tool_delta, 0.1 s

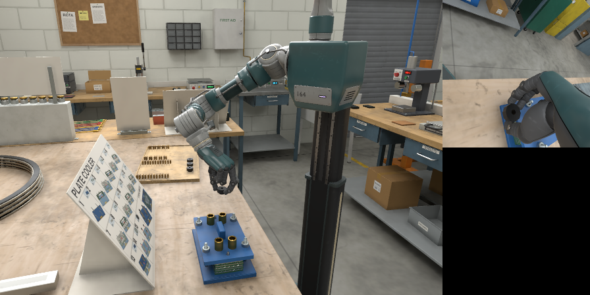R 0 425 870, -1 100 -2, 88 0 -47, 23, tips 14 27 125, 25 64 126, 6 65 125, -10 41 59, -22 40 54. Base. Camera 545, 0 32 95, 100 0 0

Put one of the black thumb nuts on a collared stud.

R465542500500499494485t501507498i499496499m500499500r500499501l500500500 B500500500
